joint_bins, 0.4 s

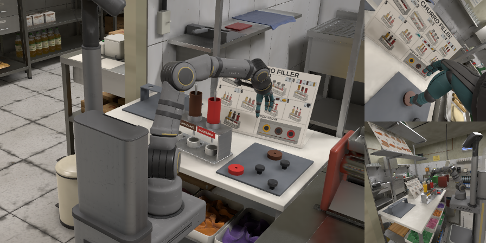R joints -28 21 -52 88 37 47 -34, 564 -76 186, 0 1 -100, 100 -1 0, 67, tips 13 0 104, 20 79 105, 5 79 105. Torso joints 502. Base. Camera -981 -808 890, 74 53 -41, 59 -81 3

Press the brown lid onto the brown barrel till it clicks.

166 157 158 137 168 98 86 213 128 128 128 128 128 128 128 128 128 128 128 128 128
